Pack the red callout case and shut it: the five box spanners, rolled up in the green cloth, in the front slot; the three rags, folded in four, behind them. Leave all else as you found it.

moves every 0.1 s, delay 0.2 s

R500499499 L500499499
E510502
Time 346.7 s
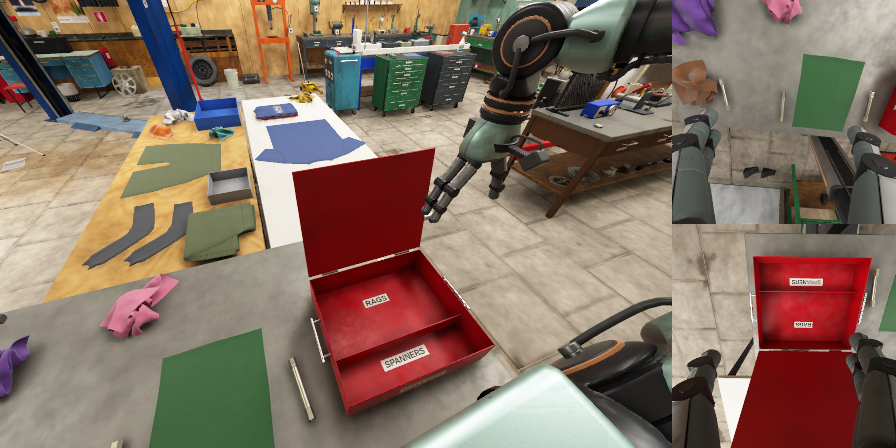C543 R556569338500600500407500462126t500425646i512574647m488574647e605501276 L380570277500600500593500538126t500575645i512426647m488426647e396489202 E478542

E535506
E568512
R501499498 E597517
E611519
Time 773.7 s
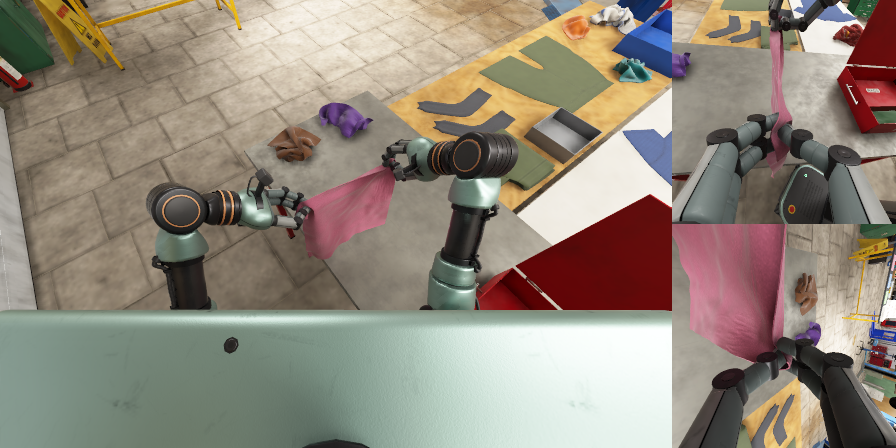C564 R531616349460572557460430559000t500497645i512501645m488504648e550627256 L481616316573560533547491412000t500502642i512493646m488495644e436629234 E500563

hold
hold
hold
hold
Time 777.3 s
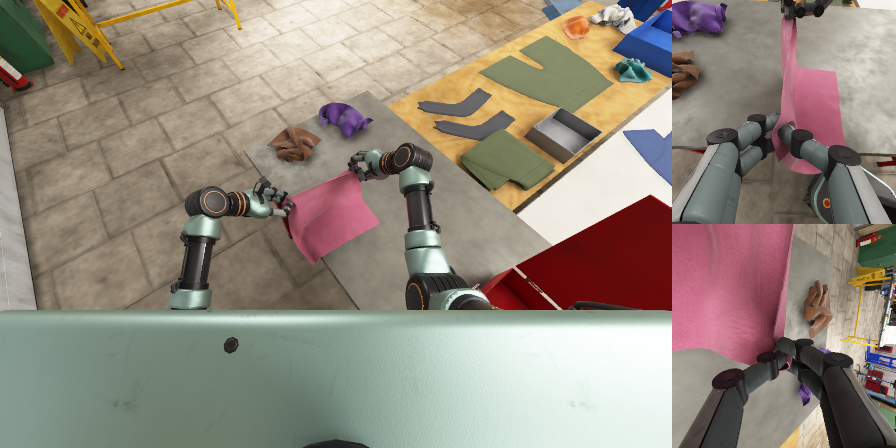C564 R512659379449570550454429552000t500497645i512501645m488504648e545621271 L462658346560569542558500418000t500502642i512493646m488495644e424628242 E500563

R489517514501500498500 L488518515500500501500
R490515513501500497500 L488516514500500502500
R492512512 L490513512
R495509508501500499500 L493510508
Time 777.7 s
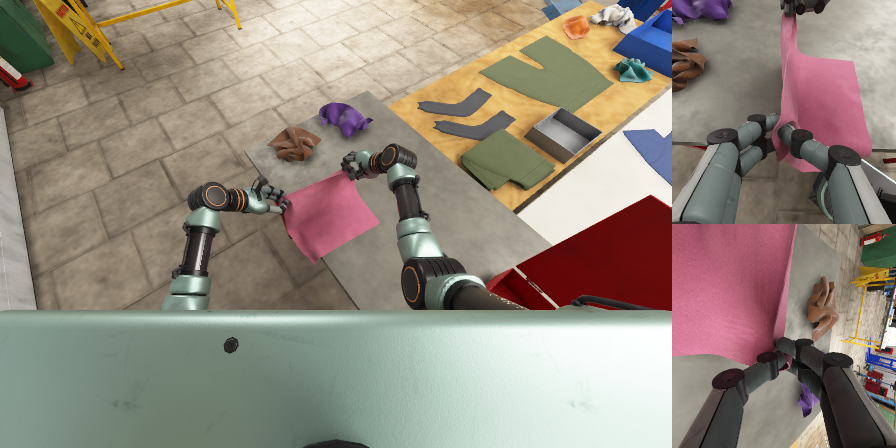C564 R507666386450571550452429552000t500497645i512501645m488504648e543617277 L457666353559570541557500418000t500502642i512493646m488495644e423627249 E500563

R497506505 L496507505
R499502502 L498503502
hold
hold
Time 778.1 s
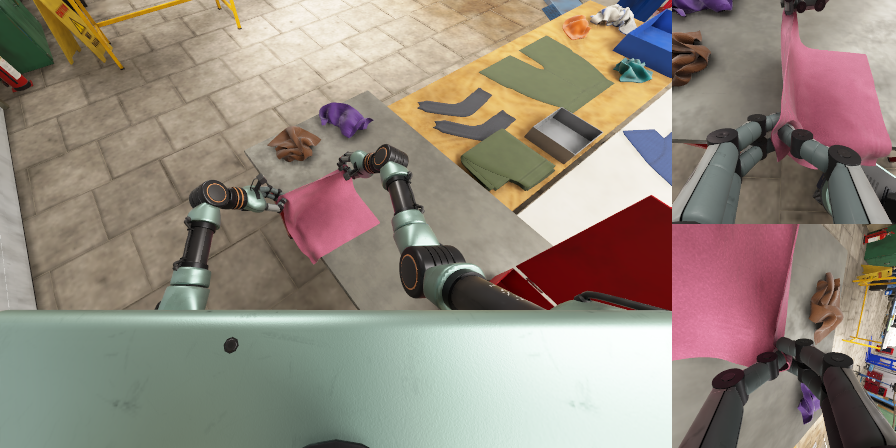C564 R505670389451571551451429551000t500497645i512501645m488504648e542615281 L455670356558570541557500418000t500502642i512493646m488495644e422627252 E500563

hold
hold
hold
hold
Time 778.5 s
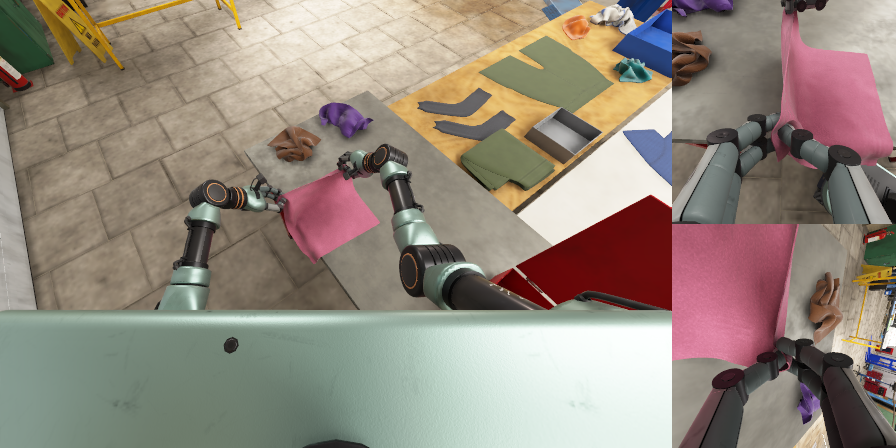C564 R505670389451571551451429551000t500497645i512501645m488504648e542615281 L455670356558570541557500418000t500502642i512493646m488495644e422627252 E500563

R501499499
R501499498
R502498496 L501498496
R504497494 L503497493
R507496491500500501500 L505496490501501500500
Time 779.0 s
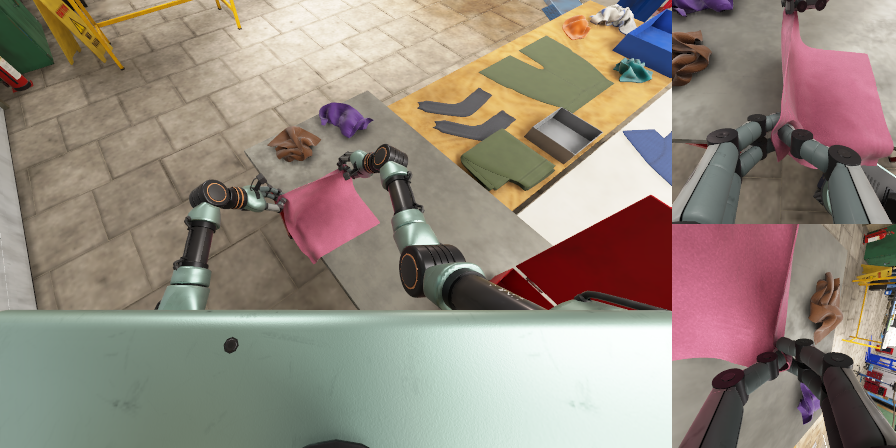C564 R505670389451571551451430551000t500497645i512501645m488504648e542615280 L455670355558570541557500418000t500502642i512493646m488495644e422627252 E500563

R509496488 L507496488502502500500
R510496486500500501500 L508497487503502500500
R510497486500500501500 L508497487
R510498486500501501500 L508498486502501500500
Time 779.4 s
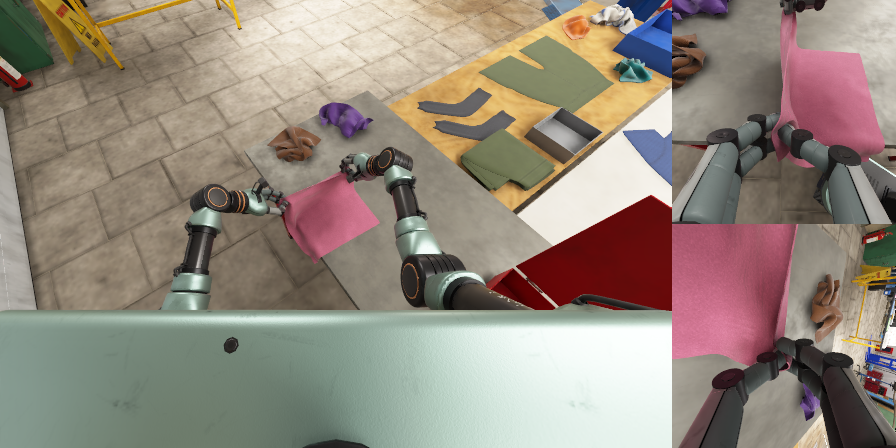C564 R508668384450570551452429552000t500497645i512501645m488504648e543618276 L458669351559569541556502417000t500502642i512493646m488495644e423628247 E500563

R510498485500501501500 L508498486503502500500
R510499484501502501500 L509499486505504501500
R511500484502503501500 L509500485506506501500
R511501483503503500500 L509500484506506501500
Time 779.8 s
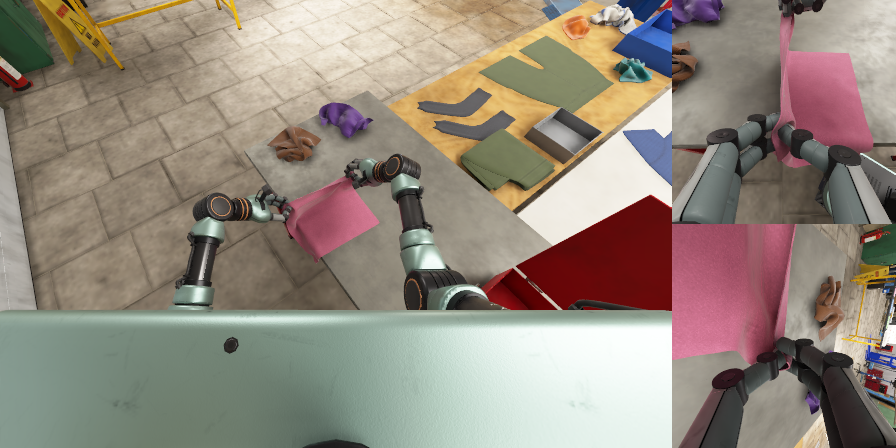C564 R512668378450570552454428552000t500497645i512501645m488504648e545622268 L461668346560568543553507415000t500502642i512493646m488495644e425628241 E500563

R511501482502504499500 L510501483507506502500
R512502482502503500500 L510502483507506502500
R511502483502502501500 L510502484507505502500
R512504483502503501500 L510504484508506502500
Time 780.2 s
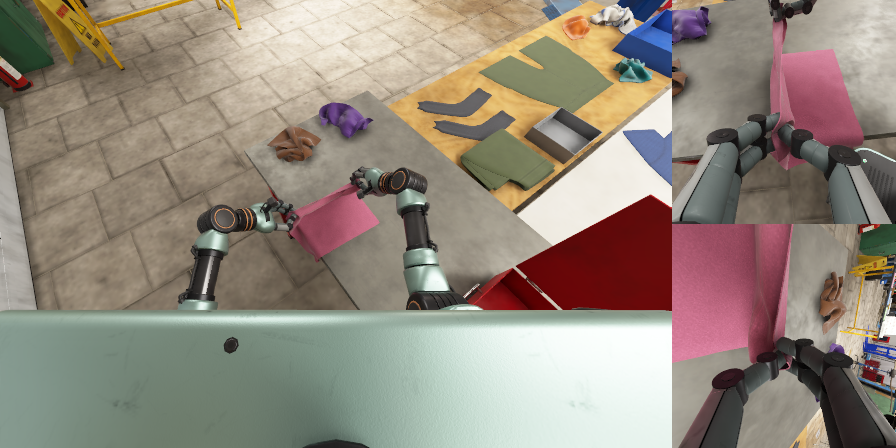C564 R516669371453568556457427552000t500497645i512501645m488504648e546626259 L466669340562565544545516412000t500502642i512493646m488495644e428629234 E500563

R512505483501503501500 L510506483509507502500
R512508482501503501500 L510508483509507502500
R512510482502503501500 L510510483510507503500
R512511483502503501500 L509512483510508503500
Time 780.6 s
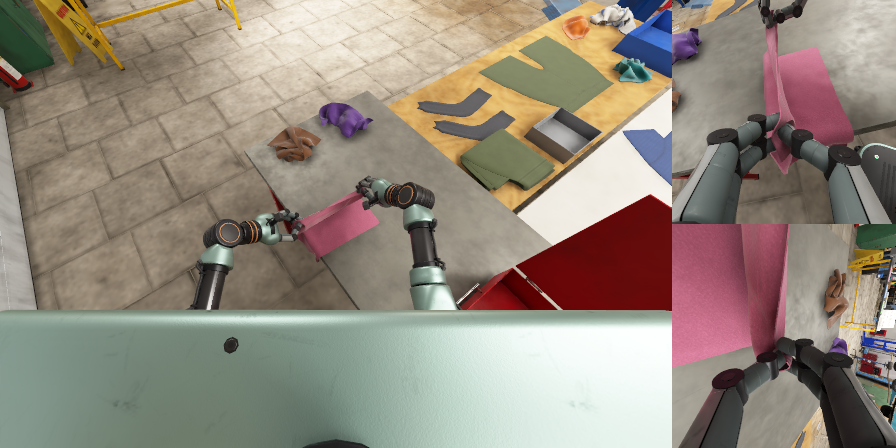C564 R521671364454566559460425553000t500497645i512501645m488504648e548628250 L470672333564562546536528411000t500502642i512493646m488495644e431629227 E500563

R511511484 L508512484510508503500
R510511486501502500500 L507512486509507502500
R509511488502503501500 L507512487509506502500
R508511489502503501500 L506511489508506503500
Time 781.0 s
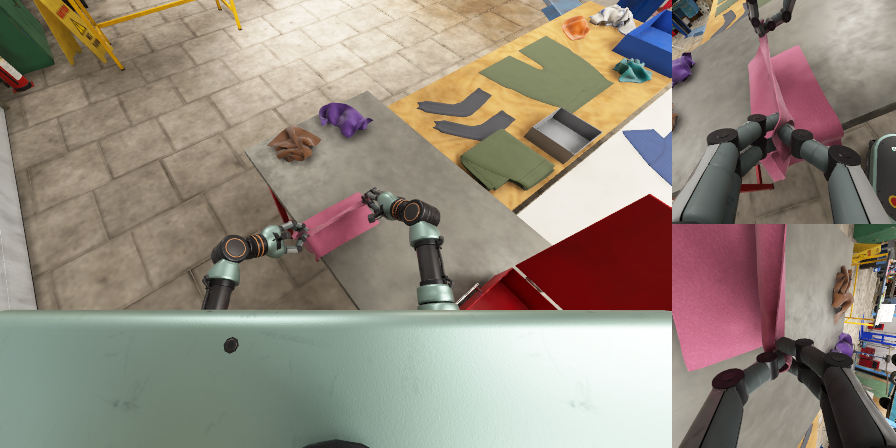C563 R525676358455565562463424553000t500497645i512501645m488504648e551629242 L474677327567558547525542413000t500502642i512493646m488495644e434628222 E500563

R507511490501503500500 L505511489508506503500
R507511490501502500500 L504511490508505503500
R506510491502502501500 L504511490507505503500
R506509493502502501500 L503510492507505502500
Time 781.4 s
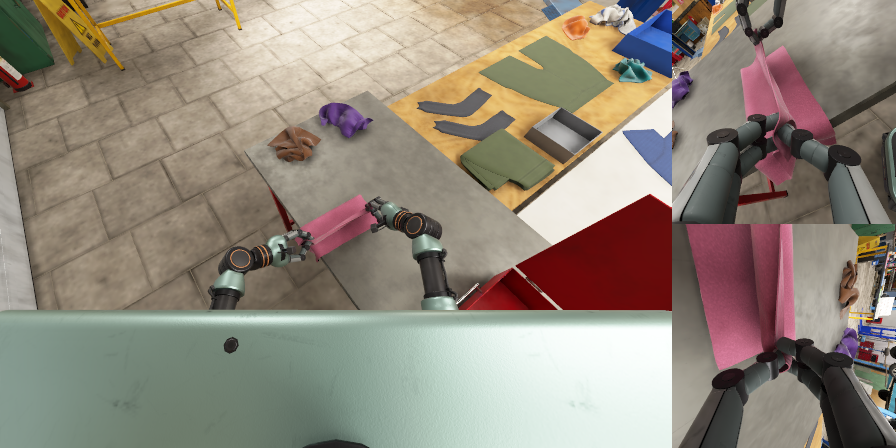C563 R528681353457563564465423553000t500497645i512501645m488504647e553630237 L477682323568555548516553417000t500502642i512493646m488495644e436627219 E500563

R505509494502502500500 L502509493507505502500
R504509495502502500500 L502509493507505503500
R504508495 L502508493506504503500
R505507495501500501500 L501507493506504502500
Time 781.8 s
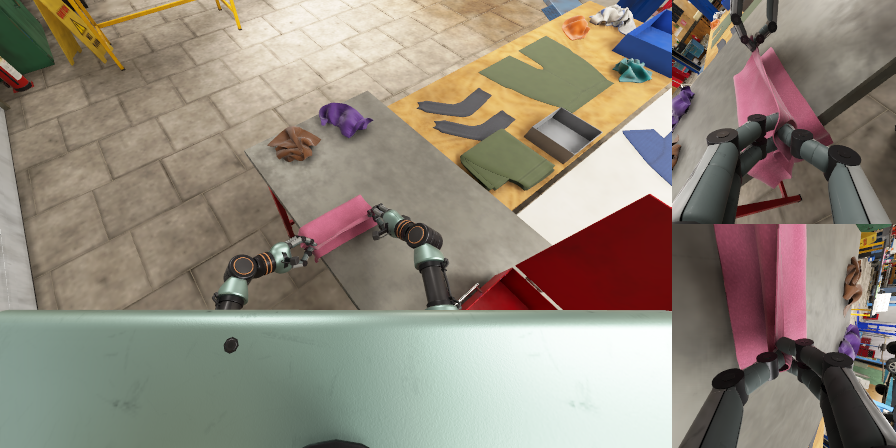C563 R530686350458561567468421552000t500497645i512501645m488504647e554629234 L478686321569553549508562422000t500502642i512493646m488494644e437627218 E500563

R504506496502500501500 L501507494506504502500
R503506497 L501507495505503502500
R503504498 L500505496504503502500
R503503499501501500500 L499504497503503501500
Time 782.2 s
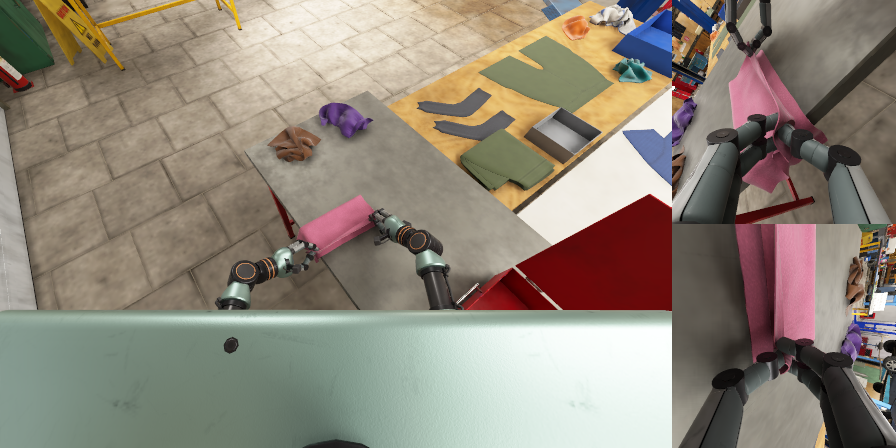C563 R531689348457560568469420551000t500497645i512501645m488504647e556629233 L479690319570551550502568427000t500502642i512493646m488494644e438627218 E500563

R502502500 L499502498502502501500
R501501500501500500500
hold
hold
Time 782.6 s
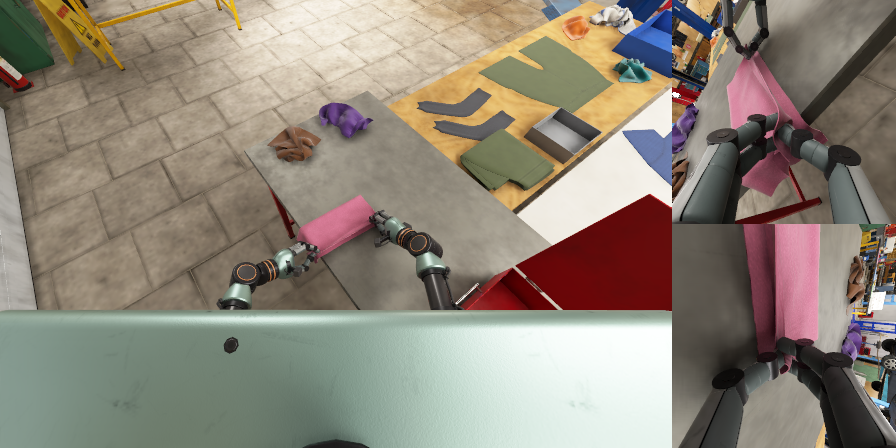C563 R531690348457559568469419550000t500497645i512501645m488504647e556629233 L480691319571550550499571429000t500502642i512493646m488494644e438627218 E500563

hold
hold
hold
hold
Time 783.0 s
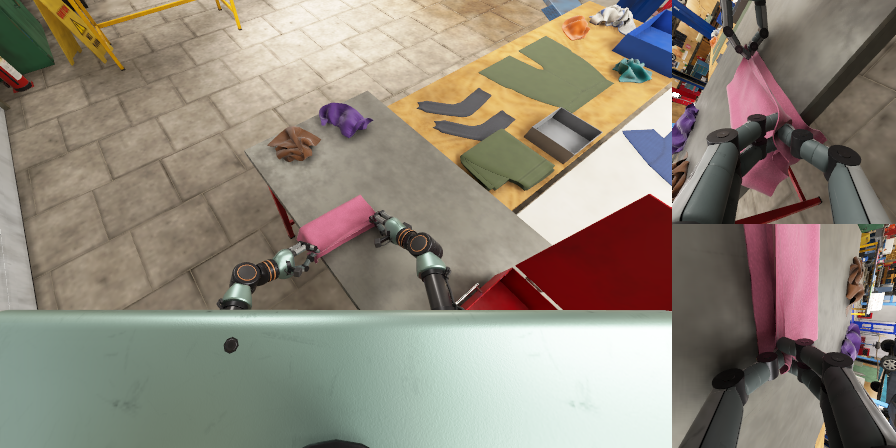C563 R531690348457559568469419550000t500497645i512501645m488504647e556629233 L480691319571550550499571429000t500502642i512493646m488494644e438627218 E500563

hold
hold
hold
hold
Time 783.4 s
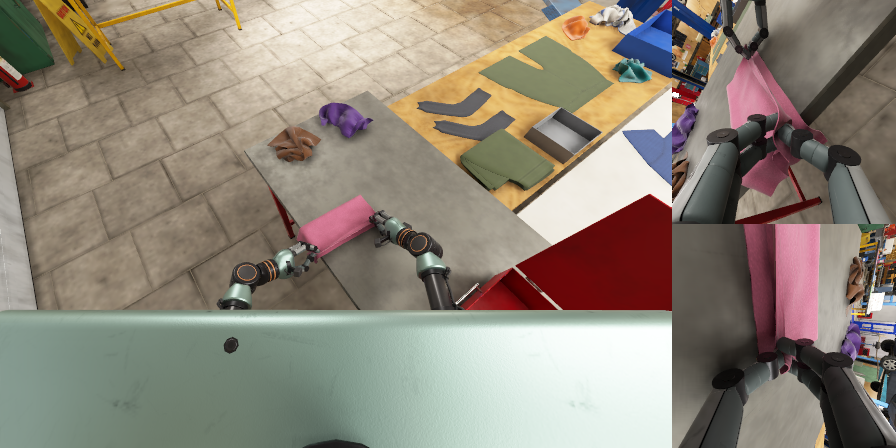C563 R531690348457559568469419550000t500497645i512501645m488504647e556629233 L480691319571550550499571429000t500502642i512493646m488494644e438627218 E500563

R500499501t500521487i500485493m500481490 L499498499t500486492i500515492m500513494
R499498501t500511494i500494497m500490495 L499497500t500497498i500506497m500504498
R499497501t500494499i500508500m500505498 L499497501t500508502i500497500m500495501
R499497501t500495500i500506501m500503499 L499497502t500511503i500494500m500493502
R498496501t500486500i500515502m500512499 L499496502t500515503i500492500m500489502
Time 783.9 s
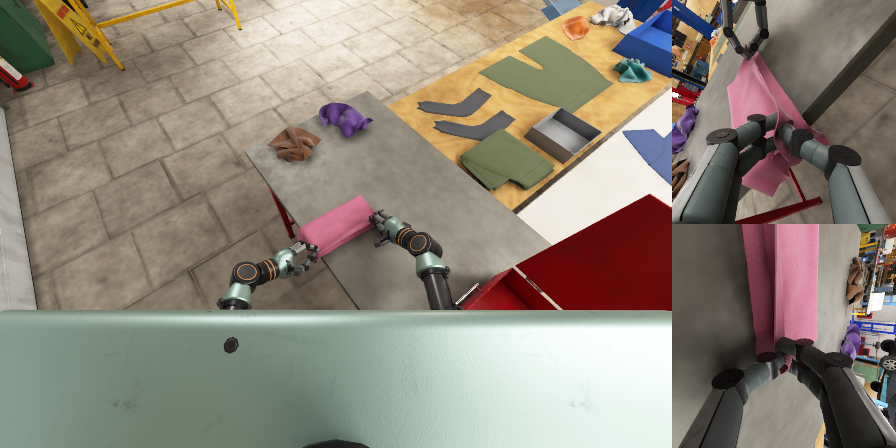C563 R531689348457559568469419550000t500496645i512502645m488505647e556629233 L480690319571551550499570429000t500505642i512491646m488493645e438627218 E500563

R497496501t500492501i500509502m500507500 L500496503t500510502i500494500m500493501
R498496501t500490500i500511501m500510500 L501496503501500500500t500507501i500494501m500494501
R499496501t500496500i500504500m500504500 L501497502t500504500i500496500m500496500
R499496501t500495500i500505500m500506500 L500497501t500503500i500496500m500496500
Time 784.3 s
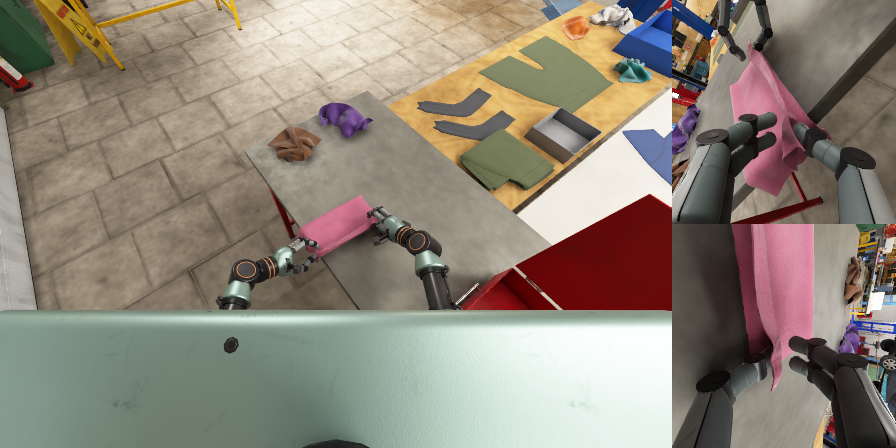C563 R530688349457559569469419550014t500484646i512515647m488514646e555629233 L480689321571550550499571429018t500518646i512484646m488484647e438627219 E500563

R499496501 L500496502t500503500i500496500m500496500
R499496501t500495500i500505500m500506500 L500496502t500504500i500496500m500496500
R499496500 L500497501t500503500m500497500
R503497497 L499498497
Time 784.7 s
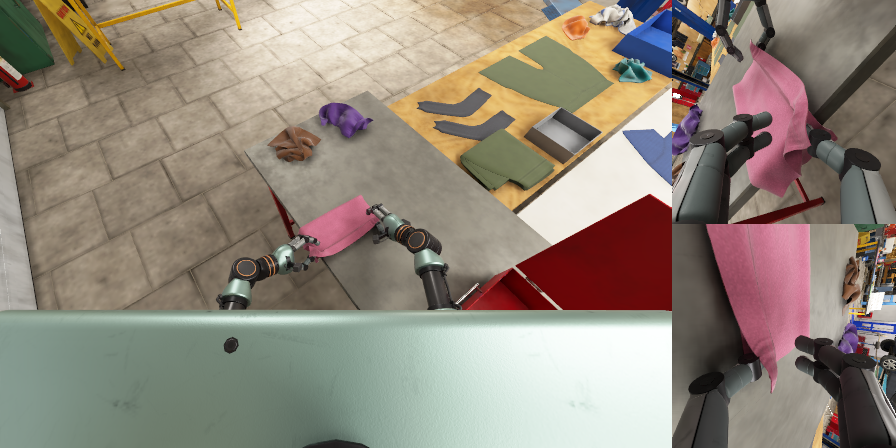C563 R530687350457559569469419550025t500478646i512520647m488520646e555629234 L480688322571550550499571430026t500523646i512479647m488479647e438627219 E500563

R507499494 L498498493
R511499491 L497499489
R513498488 L496498486
R511496488 L494498487
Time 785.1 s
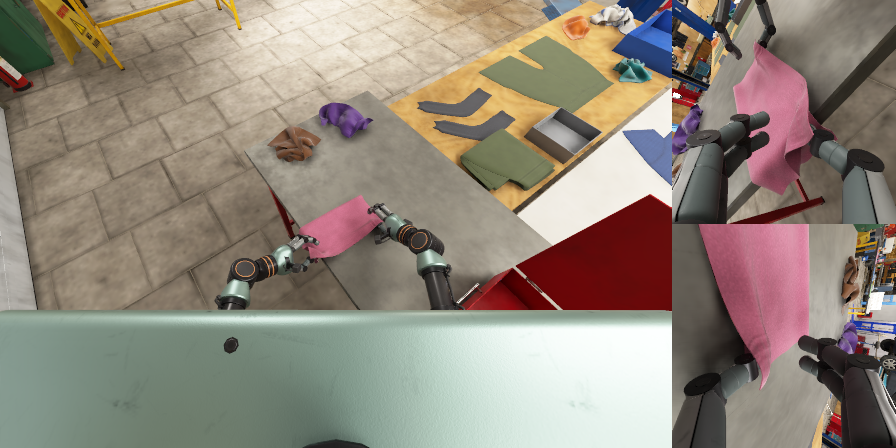C564 R533686348457559569469419550029t500476645i512523647m488523646e557629231 L479687319571550550499571430030t500524646i512477647m488477647e437627217 E500563

R509494490 L493498488
R507491491 L492496490
R507488491 L491496490
R506484491 L491495491
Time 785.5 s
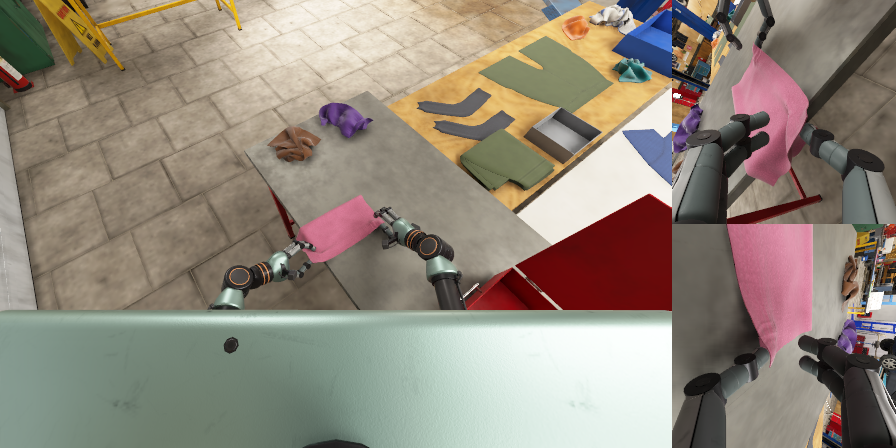C563 R537684344457559569469419550029t500476645i512523647m488523646e561629227 L476687315571550550499571430030t500524646i512477647m488477647e434625213 E500563

R505480493 L491493490
R504480494 L492493491
R503480496 L493493493
R501484498 L495494495
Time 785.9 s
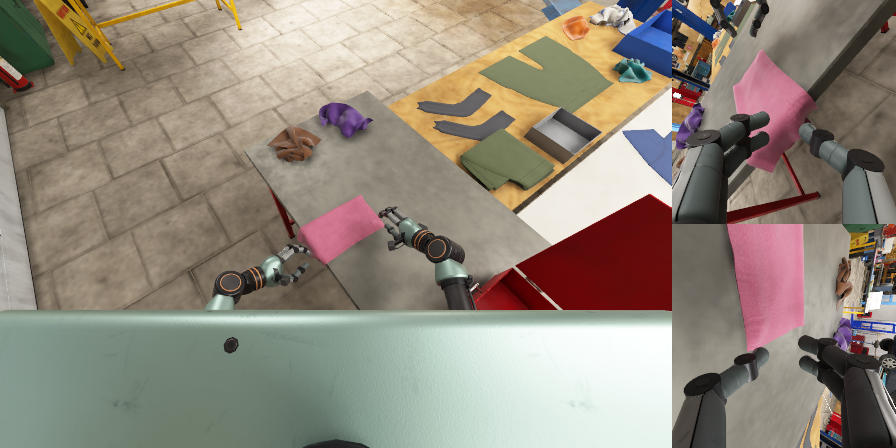C563 R539676341457559569469419550029t500476645i512523647m488523646e565628223 L472684311571550550499571430030t500524646i512477647m488477647e430624209 E500563

R500489499 L496496497
R500494499 L498498498
hold
hold
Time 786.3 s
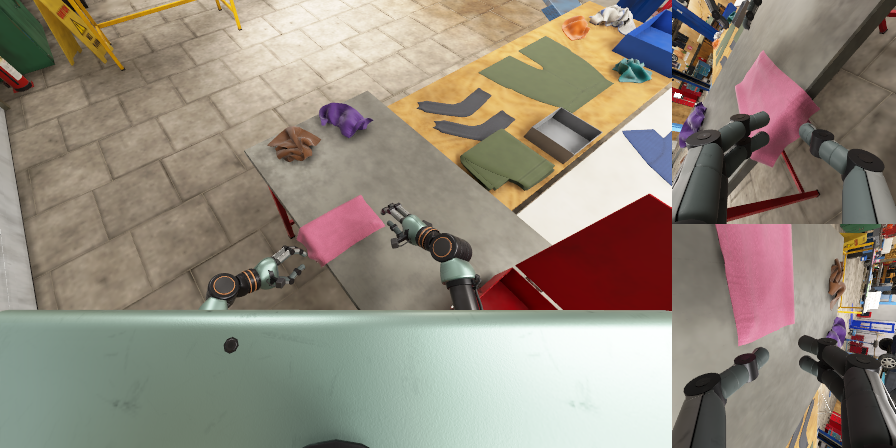C563 R539671340457559569469419550029t500476645i512523647m488523646e566627221 L470682310571550550499571430030t500524646i512477647m488477647e427623207 E500563

hold
hold
hold
hold
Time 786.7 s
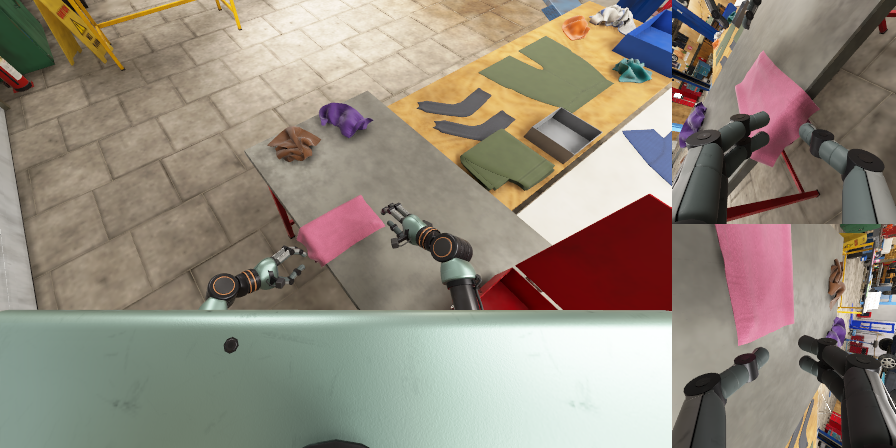C563 R539671340457559569469419550029t500476645i512523647m488523646e566627221 L470682309571550550499571430030t500524646i512477647m488477647e427623207 E500563

hold
hold
hold
L499498500i500499500m500499500
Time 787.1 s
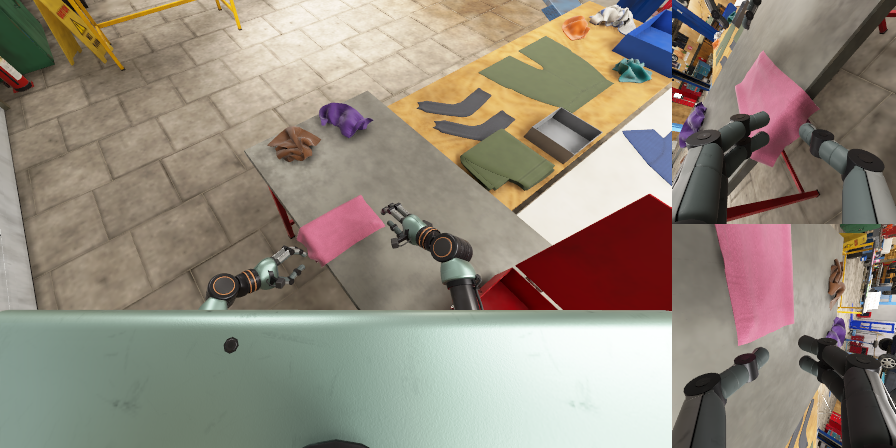C563 R539671340457559569469419550029t500476645i512523647m488523646e566627221 L470682309571550550499571430030t500524646i512477647m488477647e427623207 E500563

R502497498500501500500 L497491502t500509500i500491500m500491500
R503494497500502500500 L495483505t500517500i500482500m500482500
R504492495500503500500 L492475508t500524500i500476500m500476500
R505490494499503500500 L490471512t500526500i500473500m500473500
R506489494499503500500 L489478514498500502500t500525500i500475500m500473500
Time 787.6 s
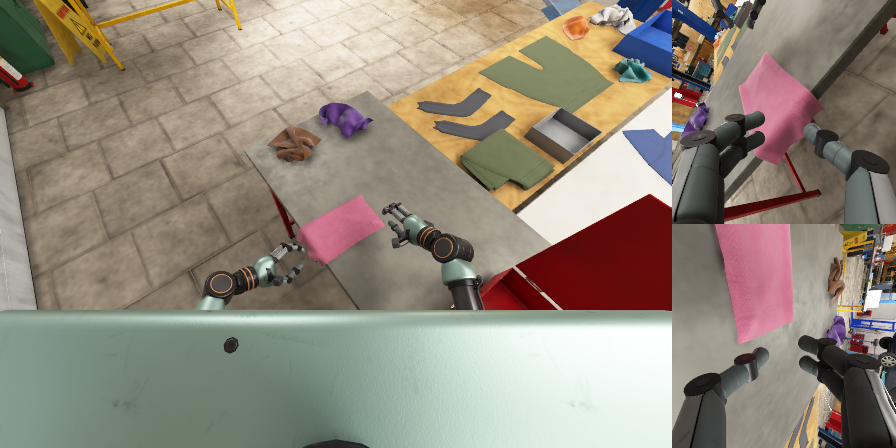C563 R540670340458559569470419550029t500476645i512523647m488523646e566627220 L469678311571550550499571430053t500536646i512466647m488466647e424622207 E500563

R507489494500504500500 L489489514496500505500t500527499i500473499m500473499
R507489494500504499500 L489495515495501508500t500518500
R506489494499504499500 L490498514494501510500
R506489493499504500500 L490498515493501511500t500503500i500497500
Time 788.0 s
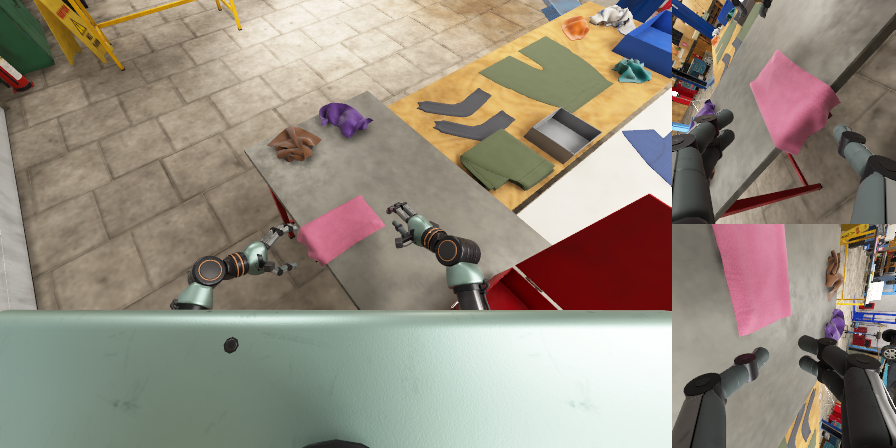C563 R543665337462560571472420553029t500476645i512523647m488523646e569626216 L464670317568556547495568427121t500570646i512432647m488431647e419623213 E500563

R507489493499504500500 L490498516493501511500
R507489494500503500500 L490498516493501511500
R506489494500503500500 L490499516493501511500
R506489493499504500500 L491499517493501511500
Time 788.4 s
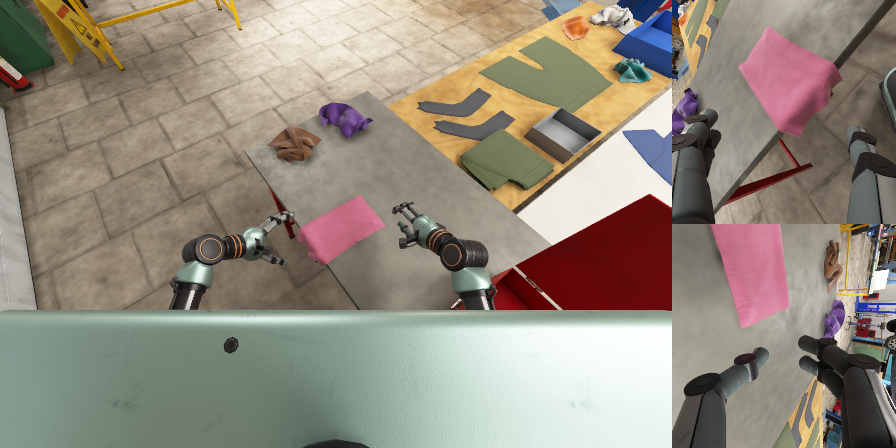C563 R546661335467561572475421556030t500476645i512523647m488523646e571624213 L459670324559570540484559421126t500575646i512426646m488426646e420626223 E500563

R506489494499504500500 L491499517493500511500
R507489494500504499500 L490498517493500511500
R507489493500504499500 L491498517493501511500
R506489493499504500500 L491498517493501511500
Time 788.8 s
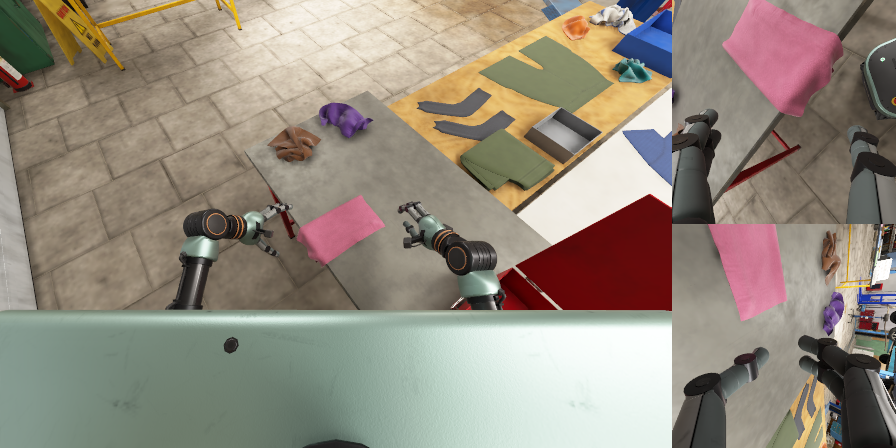C563 R549656332471562573478421557030t500476645i512523647m488523646e573623210 L455670332546583531475546415126t500576646i512426647m488426646e424628236 E500563

R506489493499503500500 L492499518493501511500
R506489494500503500500 L492499518493501511500
R506489494500504500500 L492499518493501511500
R507489493499504499500 L492499519493501511500
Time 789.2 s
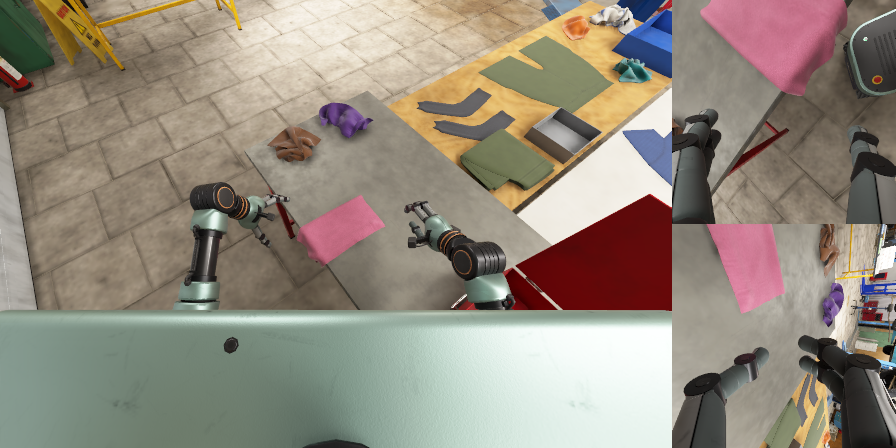C563 R552652330475563574481422560030t500476645i512523647m488523646e577621208 L451670339533592521467532411126t500576646i512426647m488426646e431628250 E500563

R506488492499504499500 L491499519493501512500
R506489493500504500500 L491499519493501512500
R506489494500503500500 L492499519494501511500
R506490494499503500500 L493499518494500510500
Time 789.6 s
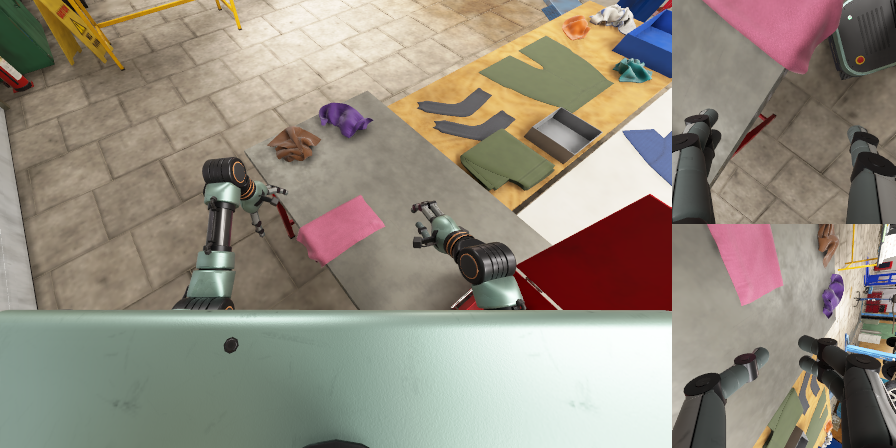C564 R555647327480563575484423561030t500476645i512523647m488523646e581619205 L446670348516598510461516409126t500576646i512426647m488426646e437625265 E500563

R505492494499503500500 L494499515495500508500
R503493496500502500500 L495499511496501506500
R502494497 L496499507498501505500
R501497497500501499500 L498499503
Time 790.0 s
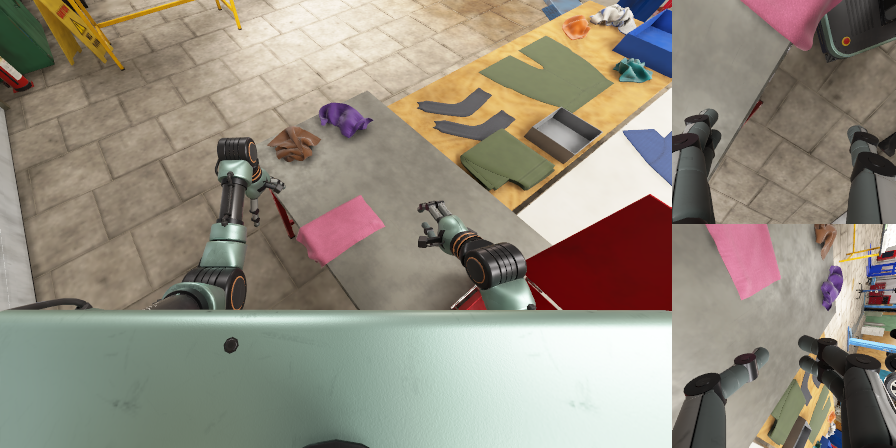C564 R557644325483564575487423563030t500476645i512523647m488523646e585617204 L443670355503600501459503409126t500576646i512426647m488426646e440620276 E500563

R500499498
hold
hold
hold
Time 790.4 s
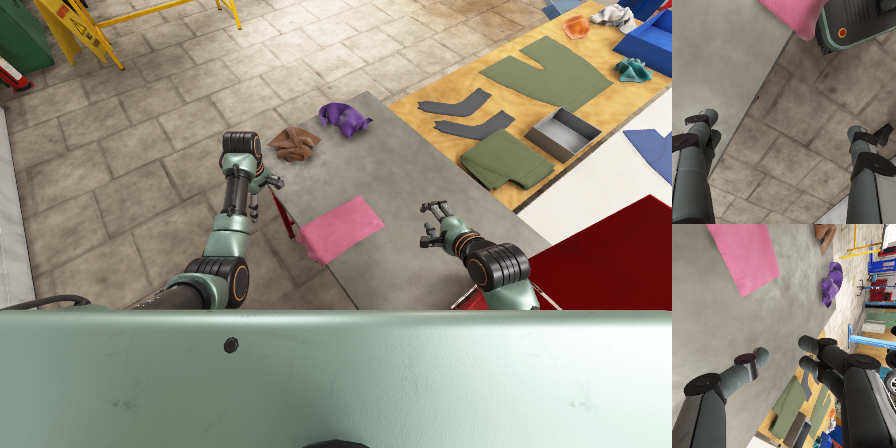C564 R558643325485564575487423563030t500476645i512523647m488523646e585617204 L442670357500600500459500409126t500576646i512426647m488426646e441619277 E500563

R500499499
B499501497
B496504487
B493508473
B489512459
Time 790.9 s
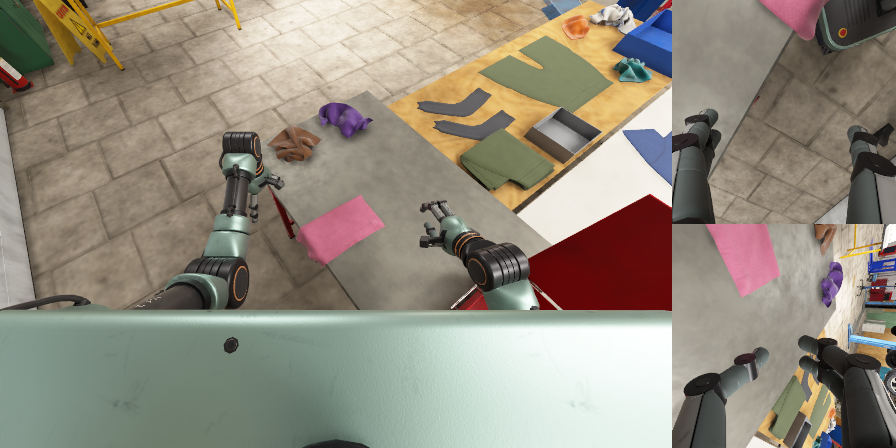C564 R558643324485564575487424563030t500476645i512523647m488523646e585617203 L442670356500600500459500409126t500576646i512426647m488426646e441619277 E500563

B486515448
B484518438
B483520432
B482522427
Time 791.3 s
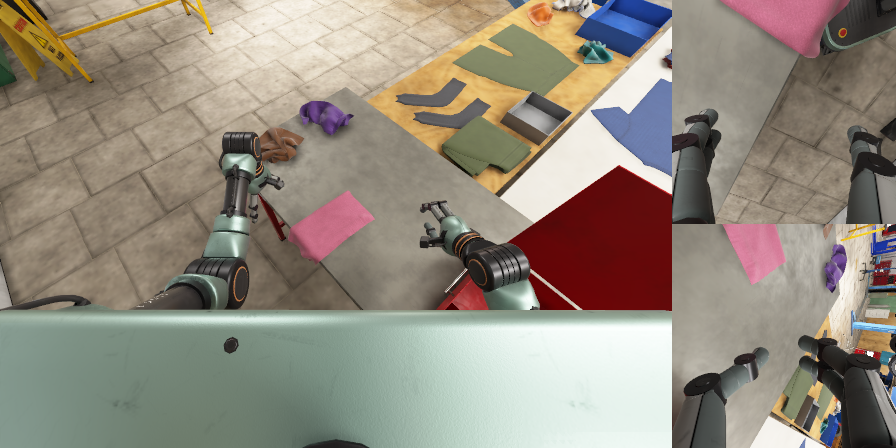C564 R558643324485564575487423563030t500476645i512523647m488523646e584616200 L442670356500600500459500409126t500576646i512426647m488426646e441619277 E500563

B481522426
B482521429
B483519433
B485517440
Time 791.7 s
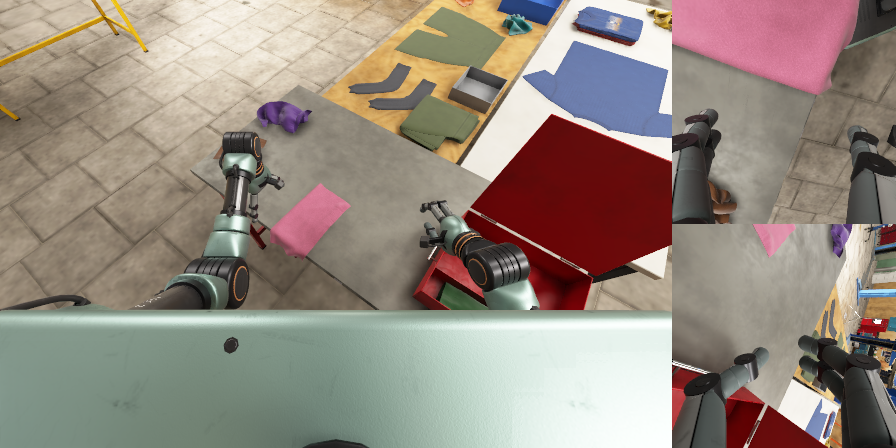C564 R558643325485564575487423563030t500476645i512523647m488523646e584617201 L442670357500600500459500409126t500576646i512426647m488426646e441619278 E500563

B487515449
B490511462
B494507475
B498503489
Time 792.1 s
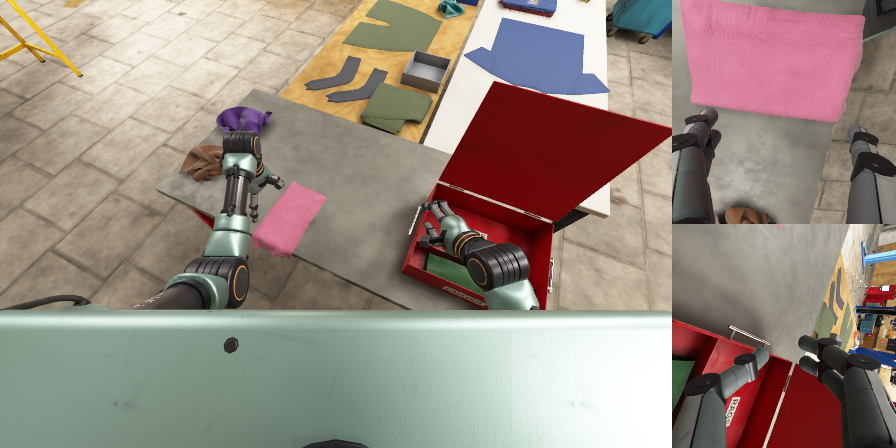C563 R558643325485564575487423563030t500476645i512523647m488523646e585617203 L443670357500600500459500409126t500576646i512426647m488426646e441619278 E500563

hold
hold
hold
hold
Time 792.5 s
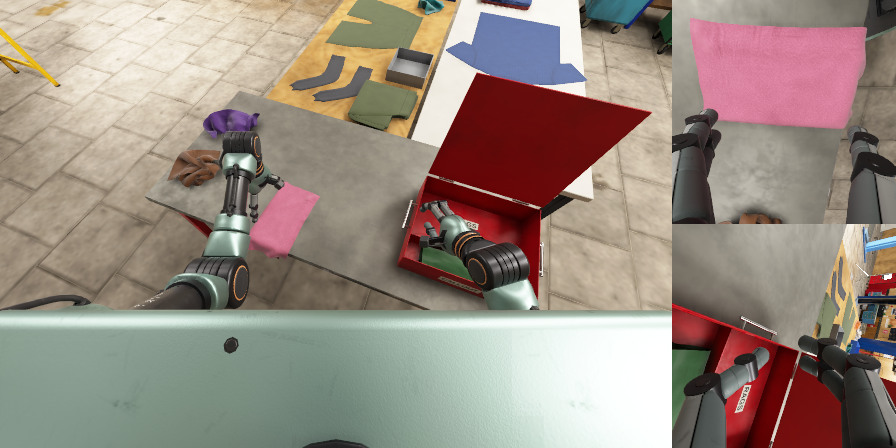C563 R558643325485564575487423563030t500476645i512523647m488523646e585617204 L443670357500600500459500409126t500576646i512426647m488426646e441619277 E500563

hold
hold
hold
hold
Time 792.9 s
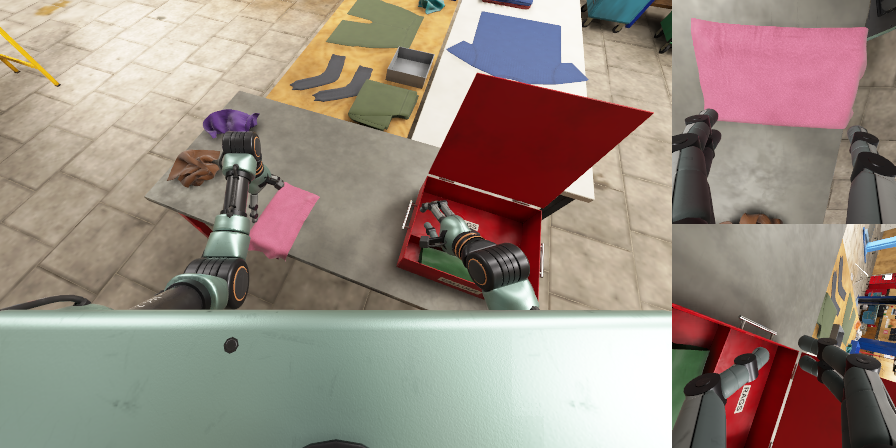C563 R558643325485564575487423563030t500476645i512523647m488523646e585617204 L443670357500600500459500409126t500576646i512426647m488426646e441619277 E500563

L501504500
L502509499
L504514499
L504518499
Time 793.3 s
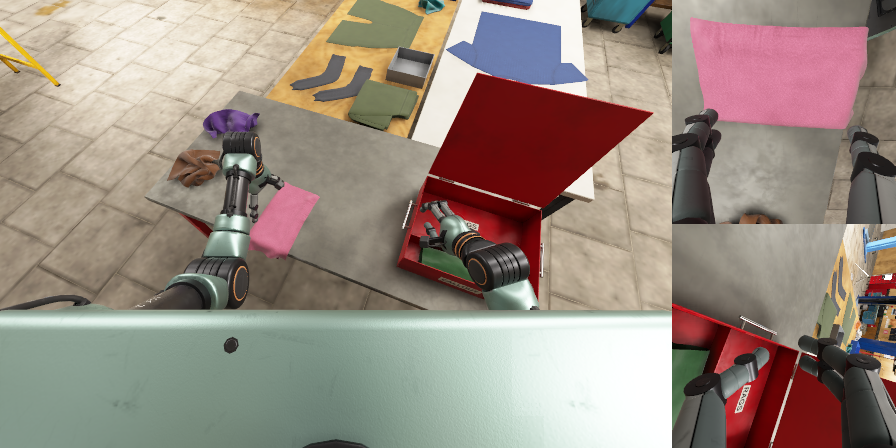C564 R558643325485564575487423563030t500476645i512523647m488523646e585617204 L443672357500600500459500409126t500576646i512426647m488426646e441619277 E500563

L504519499
L503520499501501500500
L502520500
L501519499501500499500
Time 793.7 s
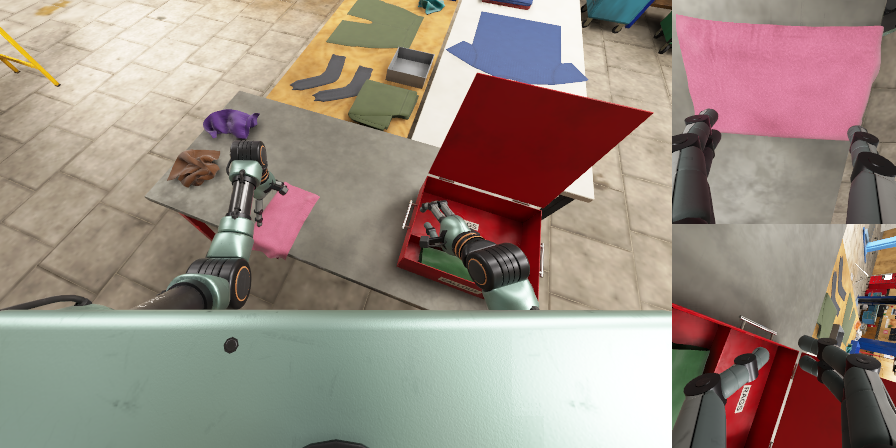C564 R558643325485564575487423563030t500476645i512523647m488523646e585617204 L445680357500600500459500409126t500576646i512426647m488426646e442619277 E500563

L500517499
L499516499
L500511500
L500507499
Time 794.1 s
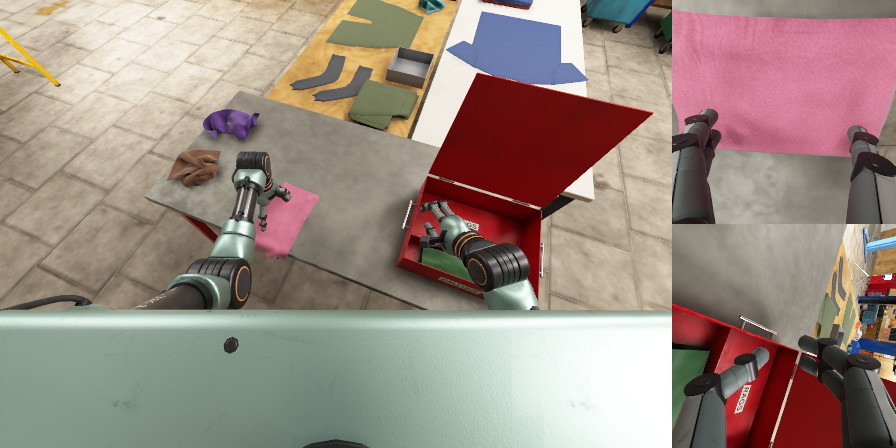C564 R558643325485564575487423563030t500476645i512523647m488523646e585617204 L445688357501600501458501409126t500576646i512426647m488426646e442619277 E500563

L500503499
hold
Lt500499500
hold
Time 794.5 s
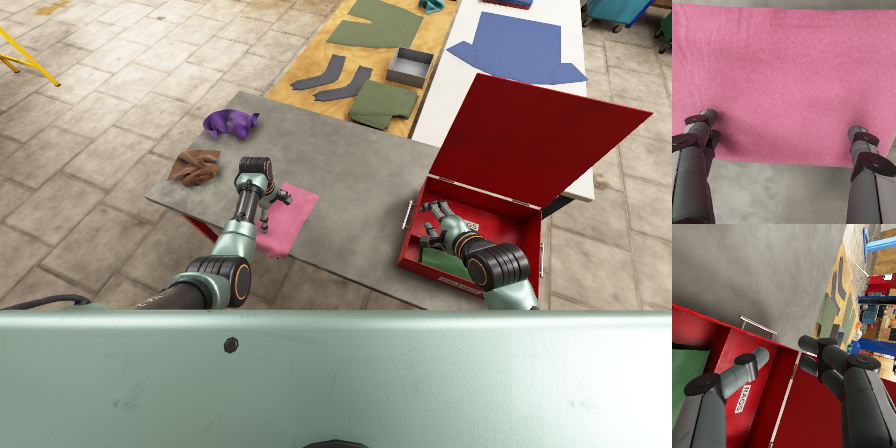C563 R558643325485564575487423563030t500476645i512523647m488523646e585617204 L445691357500600501458501409126t500576646i512426647m488426646e442619278 E500563

L499500499
L498500500t500498500
L497500500
L495500501500501500500
L493499502
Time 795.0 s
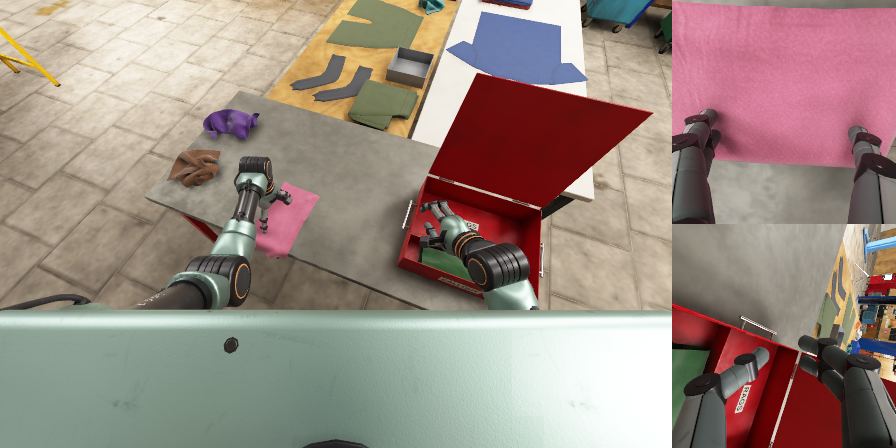C563 R558643325485564575487423563030t500476645i512523647m488523646e585617204 L445691357500600501458501409126t500575645i512426647m488426646e442619278 E500563

L493499503501501500500
L493500502
L494500501
L494499501500501500500
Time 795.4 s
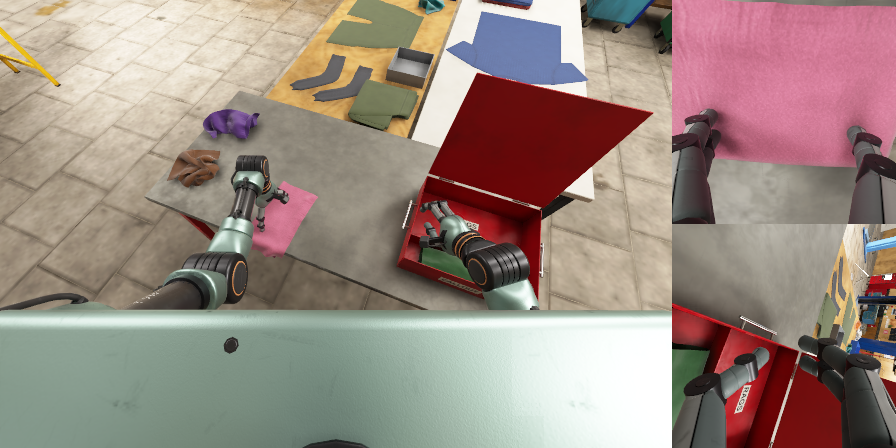C564 R558643325485564575487423563030t500476645i512523647m488523646e585617204 L442691358500600501457501410126t500575645i512426647m488426646e440618279 E500563

L494499502
L495500502
L496500501t500500501
L497499500
